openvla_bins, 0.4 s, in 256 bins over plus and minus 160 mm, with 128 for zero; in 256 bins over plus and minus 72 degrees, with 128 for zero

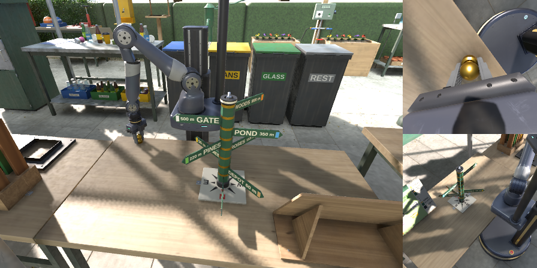R -364 34 1276, 0 85 53, 52 -46 72, 37. Base. Camera 729, 0 -84 -54

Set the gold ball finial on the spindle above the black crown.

127 115 120 128 128 128 58 128 128 128
